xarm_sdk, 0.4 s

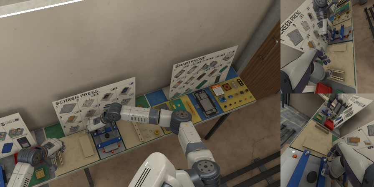R 543 62 52, 1 4 -100, 21 98 4, 13, tips 18 26 107, 18 63 108, 7 45 65, -10 42 58, -22 42 52. L 479 265 118, 0 0 -100, -57 82 0, 26, tips 15 -26 124, 24 -68 125, 7 -67 125, -10 -41 66, -21 -39 59. Base. Camera -12 158 1404, 44 -27 -86, -40 -91 8
right.set_servo_cartesian([542.9, 61.7, 51.7, 177.8, 0.1, 167.6])
right.set_gripper_position(116)
right.move_thumb(17.5, 25.7, 107.3)
right.move_index(17.9, 62.9, 107.9)
right.move_middle(6.6, 44.6, 64.8)
right.move_ring(-10.4, 42.3, 57.8)
right.move_little(-21.7, 41.5, 52.2)
left.set_servo_cartesian([478.9, 265.5, 118.3, 179.9, -0.2, -144.9])
left.set_gripper_position(233)
left.move_thumb(14.6, -26.2, 124.4)
left.move_index(23.8, -67.6, 125.3)
left.move_middle(6.7, -67.4, 124.8)
left.move_ring(-10.3, -40.7, 65.6)
left.move_little(-21.2, -39.4, 59.3)
base.move(0.0, 0.0, 0.0)

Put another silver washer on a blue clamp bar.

right.set_servo_cartesian([525.8, 5.6, 74.9, 178.2, 0.1, 152.1])
right.set_gripper_position(94)
right.move_thumb(17.6, 28.1, 107.1)
right.move_index(17.9, 64.6, 107.9)
right.move_middle(6.6, 44.0, 73.2)
right.move_ring(-10.4, 41.4, 62.7)
right.move_little(-20.8, 39.0, 55.7)
left.set_servo_cartesian([478.5, 265.4, 118.5, 179.9, -0.2, -144.9])
left.set_gripper_position(232)
left.move_thumb(14.7, -26.3, 124.4)
left.move_middle(6.8, -67.1, 124.8)
left.move_ring(-10.3, -40.6, 65.4)
left.move_little(-20.9, -39.5, 59.4)
base.move(0.0, -0.1, 0.0)
